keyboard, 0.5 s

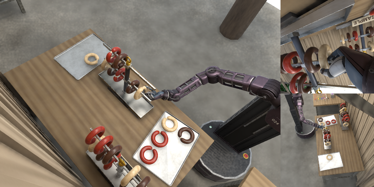R 149 1009 619, -79 -43 44, -57 25 -78, 10, tips 14 23 104, 14 54 105, 6 37 53, -9 36 47, -19 35 42. Base. Camera 1158, 10 86 50, 99 -12 0

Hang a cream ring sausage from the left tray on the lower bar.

> z12 thumb -2 -18 3 index -1 18 3 middle 0 -2 5 ring 0 0 3 little 0 -1 3
